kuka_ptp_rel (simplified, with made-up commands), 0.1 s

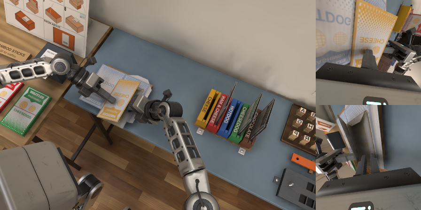R joints 87 17 -90 74 -53 57 -148, 477 93 44, -17 73 -67, 15 -65 -75, 12. L joints 75 67 -76 106 122 -53 40, 458 162 58, 19 -77 -61, 14 -60 79, 0. Torso joints 195. Base. Camera 254 -224 906, 32 26 -91, 63 -77 0

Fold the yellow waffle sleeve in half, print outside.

R: PTP_REL {A1 -0.14, A2 0.99, A3 0.55, A4 0.64, A5 0.27, A6 0.42, A7 -0.66}
R: GRIP(12.2)
L: PTP_REL {A1 -0.05, A2 -0.01, A3 0.00, A4 -0.04, A5 0.02, A6 0.01, A7 -0.06}
L: GRIP(0.2)
